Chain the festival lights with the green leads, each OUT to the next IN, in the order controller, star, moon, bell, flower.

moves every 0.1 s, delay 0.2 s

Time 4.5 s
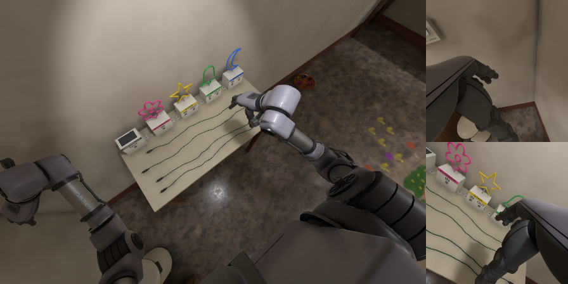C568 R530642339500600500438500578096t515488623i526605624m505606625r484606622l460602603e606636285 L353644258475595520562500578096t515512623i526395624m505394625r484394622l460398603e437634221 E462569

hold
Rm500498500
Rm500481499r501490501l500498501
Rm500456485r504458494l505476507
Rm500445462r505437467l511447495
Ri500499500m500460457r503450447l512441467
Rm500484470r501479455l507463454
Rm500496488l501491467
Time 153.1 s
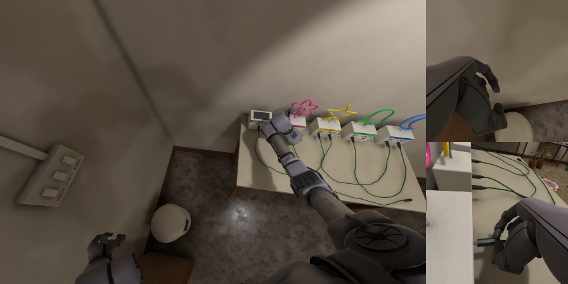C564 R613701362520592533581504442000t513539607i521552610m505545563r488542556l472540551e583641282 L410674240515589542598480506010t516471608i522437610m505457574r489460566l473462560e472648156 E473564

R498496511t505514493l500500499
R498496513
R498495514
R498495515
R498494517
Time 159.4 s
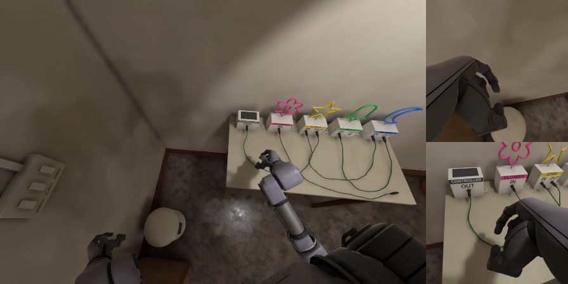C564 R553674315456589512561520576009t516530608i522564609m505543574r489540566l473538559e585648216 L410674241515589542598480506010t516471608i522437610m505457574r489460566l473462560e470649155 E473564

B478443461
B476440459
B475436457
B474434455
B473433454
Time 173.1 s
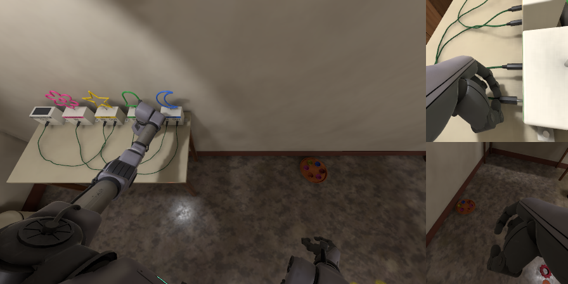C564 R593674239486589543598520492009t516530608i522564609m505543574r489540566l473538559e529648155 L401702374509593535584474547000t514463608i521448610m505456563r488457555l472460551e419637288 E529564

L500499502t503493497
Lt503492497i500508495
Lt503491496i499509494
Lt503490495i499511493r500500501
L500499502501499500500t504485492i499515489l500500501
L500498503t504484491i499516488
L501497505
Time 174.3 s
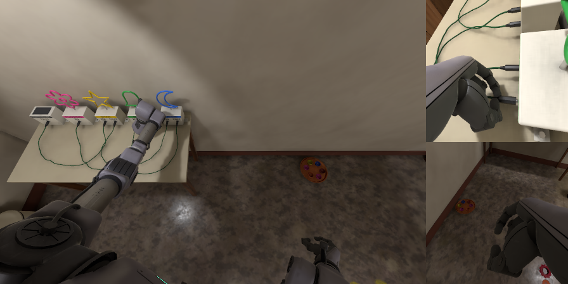C564 R593674239485589543598520492009t516530608i522564609m505543574r489540566l473538559e529648155 L401701376508593535584474548000t513461607i521448610m505455563r488457556l472460552e421636291 E529564

L503495512
L503494514
L504493516
L504492518
hold
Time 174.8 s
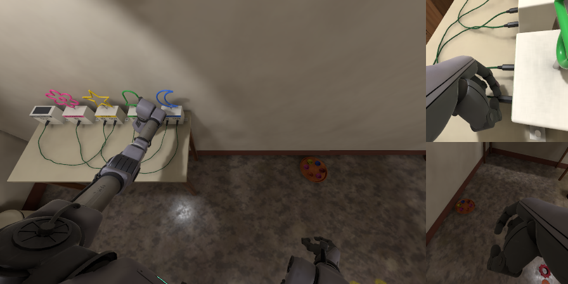C564 R593674238485589543598520492009t516530608i522564609m505543574r489540566l473538559e529648156 L401701378508593535583475549000t512459606i521447610m505455563r488457556l472460552e423634294 E529564

L502492515
L500496506
L498500497
L498501496
L499501497
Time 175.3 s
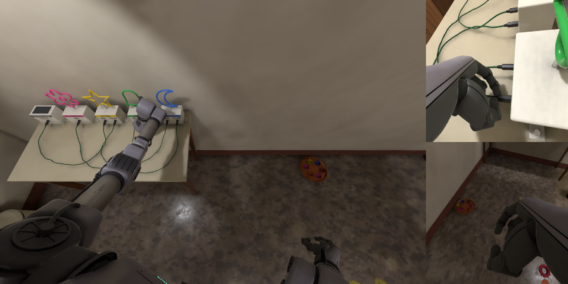C564 R593674239485589543598520492009t516530608i522564609m505543574r489540566l473538559e529648156 L401701377508593536583474549000t513459607i521446610m505455563r488457556l472460552e421636291 E529564

L500501498
hold
Ll500500499
Lt504492495i499511491m500501502r500501502l500501501
Lt503502500i500499497m500502507r500501505l500501504
Lt502510502i501490499m500500508r500502509l501503506
Lt502510502i501488500m500501508r500502507l501502506
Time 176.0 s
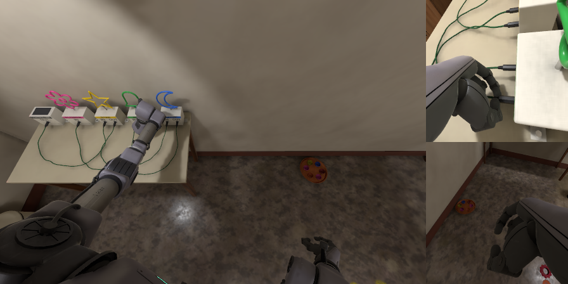C564 R593674239485589543598520492009t516530608i522564609m505543574r489540566l473538559e529648155 L401701376508593536584474548000t514462607i521447610m505456565r488458559l472461553e421636290 E529564

Lt501510502i501490501m500500505l500501504
Lt500504500i500497500
Lt500500499r500500501l500500501
L500499499i500501500m500500501
L500497498t500499500
L501494496500501500500
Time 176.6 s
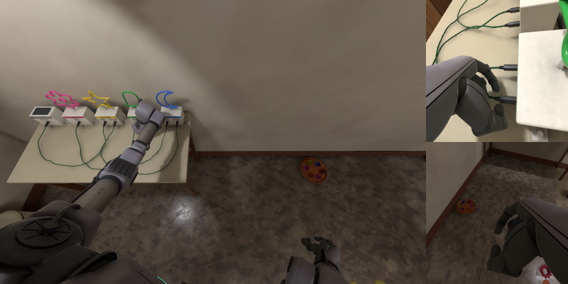C564 R593674239486589543598520492009t516530608i522564609m505543574r489540566l473538559e529648155 L401701376508593536584474548011t516472608i522436609m505456574r489460566l473463559e420637290 E529564

L504488490500504500500
L507482484501509500500
L510481478502517500500
L514482475503524500500
L517484473503528501500
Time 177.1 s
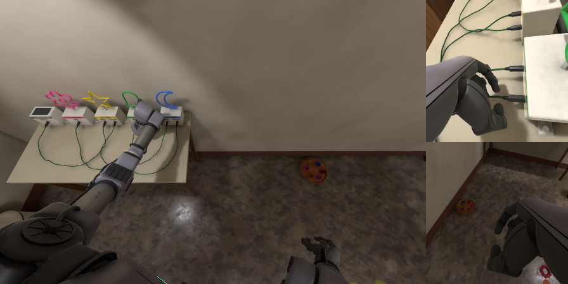C564 R593674239485589543598520492009t516530608i522564609m505543574r489540566l473538559e529648155 L403696372510593536587474542010t516471608i522436609m505456574r489460566l473463559e415639284 E529564

L519485474503528501500
L521486473503528500500
L522487472503527500500
L525487469503528500500
L528487467503528500500
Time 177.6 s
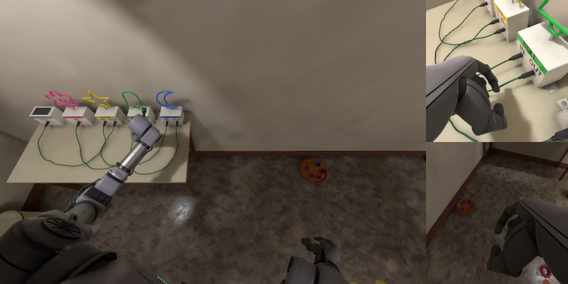C564 R593674239485589543598520492009t516530608i522564609m505543574r489540566l473538559e529648155 L413687357527591532596474492010t516471608i522436609m505456574r489460566l473463559e396641260 E529564

L531487465504528500500
L533488462504527500500
L537488459503526500500
L539488458502523500500
L541488457502520500500
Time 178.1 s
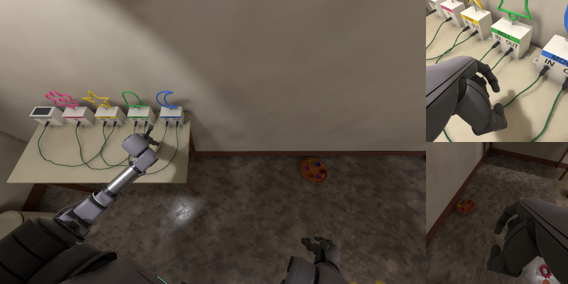C564 R593674239485589543598520492009t516530608i522564609m505543574r489540566l473538559e529648155 L428681341538590523584477450010t516471608i522436609m505456574r489460566l473463559e390640245 E529564

L539490459502517500500
L531492466501512499500
L523494476501508499500
L512497488
hold
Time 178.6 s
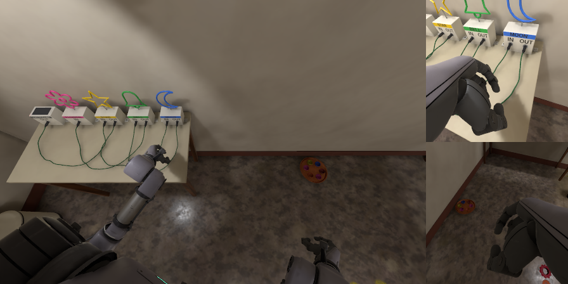C564 R593674239486589543598520492009t516530608i522564609m505543574r489540566l473538559e529648155 L447675319543589513563480425010t516471608i522436609m505456574r489460566l473463559e408647222 E529564

hold
hold
hold
hold
hold
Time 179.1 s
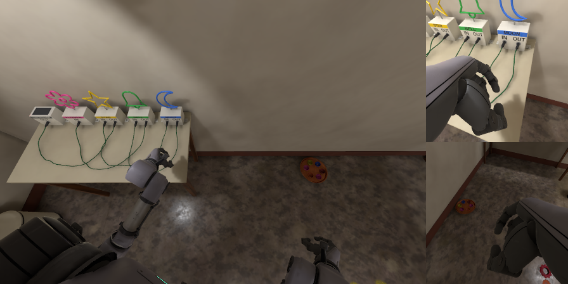C564 R593674239485589543598520492009t516530608i522564609m505543574r489540566l473538559e529648155 L450674316544589512560480422010t516471608i522436609m505456574r489460566l473463559e415648217 E529564

hold
hold
hold
hold
hold
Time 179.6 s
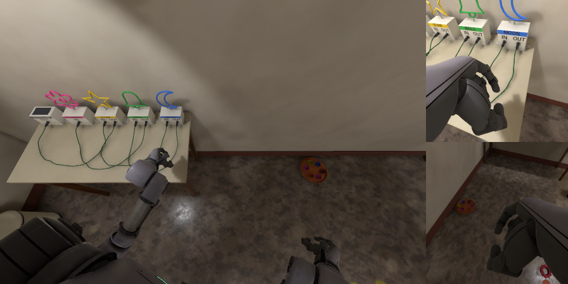C564 R593674239486589543598520492009t516530608i522564609m505543574r489540566l473538559e529648155 L450674316544589512560480423010t516471608i522436609m505456574r489460566l473463559e414648217 E529564

hold
hold
hold
hold
hold
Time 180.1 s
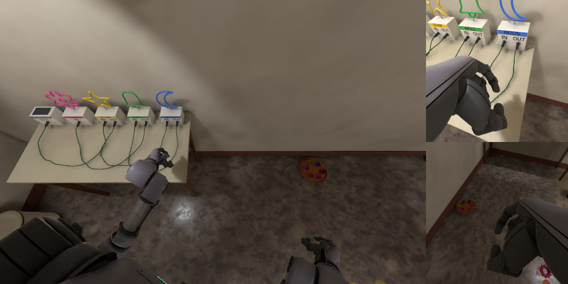C564 R593674239486589543598520492009t516530608i522564609m505543574r489540566l473538559e529648155 L450674316544589512560480423010t516471608i522436609m505456574r489460566l473463559e414648217 E529564

done
